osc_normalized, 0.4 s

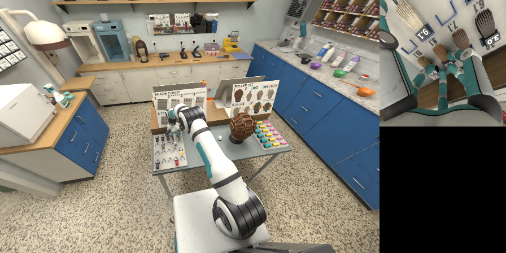R 713 176 36, 1 0 -100, 100 0 1, 89, tips 0 -119 127, 26 -8 146, 11 14 142, -13 18 147, -26 -8 146. Base. Head -11 48. Camera 19 173 906, 65 -13 -75, -19 -98 0

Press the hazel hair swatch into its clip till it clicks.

[-0.025, -0.002, 0.100, 0.000, 0.000, 0.000, -0.25, 0.000, 0.000, 0.000, 0.000, 0.000, 0.000, -0.007, 0.010, -0.004, 0.000, 0.000, 0.000, 0.000, 0.000, 0.000, 0.000, 0.000, 0.000, 0.000, 0.000]
